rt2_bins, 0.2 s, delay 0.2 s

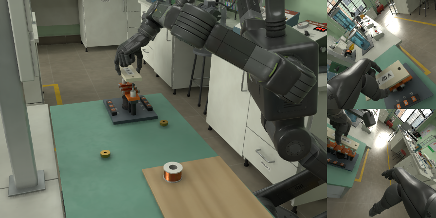R 415 -287 219, 0 0 -100, 100 0 0, 96, tips 15 -12 123, 21 106 124, 4 106 125, -13 107 122, -28 104 102. L 551 -34 157, 1 0 -100, -95 -32 -1, 33, tips 15 -14 124, 15 -80 125, 6 -45 63, -10 -42 56, -22 -41 51. Base. Camera 436 1139 556, -1 -91 -42, -100 0 2

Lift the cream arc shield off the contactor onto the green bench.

0 128 128 128 128 128 128 0 128 128 128 128 128 128 128 128 128 128 128 128 128 128 128 117 159 128 128 128 128 208 128 128 128 128 128 128 128 128 128 128 128 128 128 128 128 128 128 128
